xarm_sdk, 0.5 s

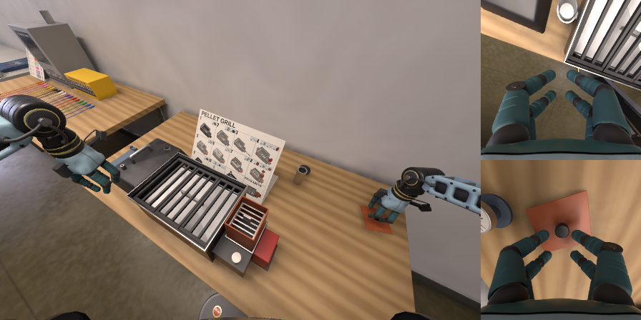R 422 -534 48, 0 1 -100, -87 48 1, 31, tips 19 -24 131, 19 23 131, -19 23 131, -19 -23 130. L 403 385 270, 0 0 -100, -18 -98 0, 15, tips 19 16 131, 19 -15 131, -19 -15 131, -19 15 131. Base. Head 0 47. Camera 133 -1 660, 68 0 -73, 0 -100 0
right.set_servo_cartesian([422.4, -533.8, 48.2, 179.7, 0.3, -119.0])
right.set_gripper_position(238)
right.move_thumb(18.8, -24.3, 130.5)
right.move_index(18.6, 23.2, 130.7)
right.move_middle(-18.6, 23.3, 130.7)
right.move_ring(-18.6, -23.0, 130.5)
left.set_servo_cartesian([403.4, 385.1, 269.8, 179.9, -0.1, -10.5])
left.set_gripper_position(113)
left.move_thumb(18.7, 15.9, 131.2)
left.move_index(18.6, -15.2, 130.8)
left.move_middle(-18.6, -15.2, 130.9)
left.move_ring(-18.6, 15.4, 131.0)
base.move(0.0, 0.0, 0.0)
head.move(0.0, 47.0)

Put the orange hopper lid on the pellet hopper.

right.set_servo_cartesian([422.6, -534.6, 27.3, 180.4, 0.0, -119.0])
right.set_gripper_position(258)
right.move_thumb(18.9, -25.0, 130.9)
right.move_index(18.6, 25.0, 131.3)
right.move_middle(-18.6, 25.2, 131.2)
right.move_ring(-18.6, -25.2, 130.9)
left.set_servo_cartesian([402.4, 385.4, 269.7, 179.9, -0.1, -10.5])
left.set_gripper_position(115)
left.move_thumb(18.7, 16.6, 131.2)
left.move_index(18.6, -15.2, 131.5)
left.move_middle(-18.6, -14.9, 131.1)
left.move_ring(-18.6, 15.1, 131.0)
